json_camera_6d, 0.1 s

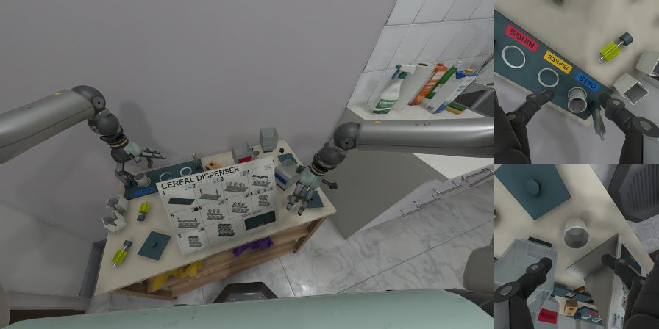R 210 109 688, -22 61 76, -36 67 -65, 67, tips 0 -43 145, 23 103 129, 0 41 146, -23 103 129. L -451 25 695, 0 67 75, -63 58 -52, 60, tips 0 40 145, 23 -103 129, 0 -38 147, -23 -102 129. Base. Head -3 48. Camera 709, 0 -67 -75
{"right": {"position": [0.210, 0.109, 0.688], "rotation": [0.906, 0.417, -0.068, -0.358, 0.672, -0.648], "gripper": 0.067, "thumb": [0.000, -0.043, 0.145], "index": [0.023, 0.103, 0.129], "middle": [0.000, 0.041, 0.146], "ring": [-0.023, 0.103, 0.129]}, "left": {"position": [-0.451, 0.025, 0.695], "rotation": [0.776, 0.469, -0.421, -0.631, 0.580, -0.516], "gripper": 0.060, "thumb": [0.000, 0.040, 0.145], "index": [0.023, -0.103, 0.129], "middle": [0.000, -0.038, 0.147], "ring": [-0.023, -0.102, 0.129]}, "base": [0.000, 0.000, 0.000], "head": [-0.060, 0.839]}

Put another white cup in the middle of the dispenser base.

{"right": {"position": [0.206, 0.131, 0.709], "rotation": [0.936, 0.351, 0.026, -0.250, 0.716, -0.651], "gripper": 0.067, "thumb": [0.000, -0.043, 0.144], "index": [0.023, 0.103, 0.129], "middle": [0.000, 0.041, 0.147], "ring": [-0.023, 0.103, 0.129]}, "left": {"position": [-0.451, 0.025, 0.695], "rotation": [0.776, 0.469, -0.421, -0.631, 0.580, -0.516], "gripper": 0.061, "thumb": [0.000, 0.040, 0.145], "index": [0.023, -0.102, 0.130], "middle": [0.000, -0.039, 0.147], "ring": [-0.023, -0.102, 0.129]}, "base": [0.000, 0.000, 0.000], "head": [-0.060, 0.837]}
